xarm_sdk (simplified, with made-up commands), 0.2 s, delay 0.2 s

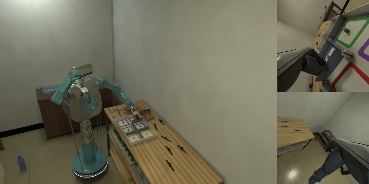R 505 -258 638, 0 0 -100, 100 0 0, 96, tips 15 -12 123, 21 106 124, 4 106 125. L 442 437 69, 28 27 -92, -92 36 -17, 0, tips 15 -43 124, 21 -53 125, 4 -55 125. Base. Camera 1710 -957 1406, -60 66 -46, 73 68 3
right.set_servo_cartesian([505.4, -257.7, 638.4, 180.0, 0.0, 90.0])
right.set_gripper_position(850)
right.move_thumb(15.0, -12.0, 123.1)
right.move_index(21.2, 105.6, 124.3)
right.move_middle(4.0, 106.3, 125.3)
left.set_servo_cartesian([442.2, 436.9, 69.5, -169.5, 20.2, -107.9])
left.set_gripper_position(0)
left.move_thumb(15.0, -42.9, 123.5)
left.move_index(20.9, -53.5, 125.0)
left.move_middle(4.3, -54.5, 124.8)
base.move(0.0, 0.0, 0.0)

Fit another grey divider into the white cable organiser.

right.set_servo_cartesian([505.2, -257.8, 638.7, 180.0, 0.0, 90.0])
left.set_servo_cartesian([442.3, 436.8, 48.3, -169.6, 20.2, -107.8])
left.move_thumb(22.1, -84.9, 95.5)
left.move_index(18.6, -24.2, 107.5)
left.move_middle(5.1, -37.8, 115.0)
base.move(0.1, -0.1, 0.0)
